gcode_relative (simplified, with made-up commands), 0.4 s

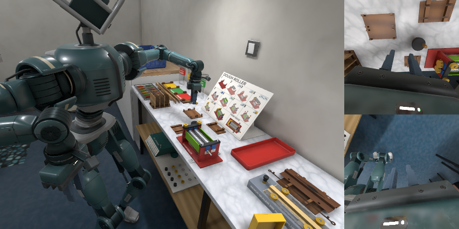R 270 -346 174, 0 1 -100, 26 -96 -1, 25. L 336 440 144, 0 -1 -100, 55 -84 1, 37. Base. Camera 623 -551 597, -34 81 -48, 91 41 4

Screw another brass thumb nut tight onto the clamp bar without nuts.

T2 G91 G1 X-19.8 Y111.2 Z-0.2 A0.0 B-0.2 C28.8 S37.0
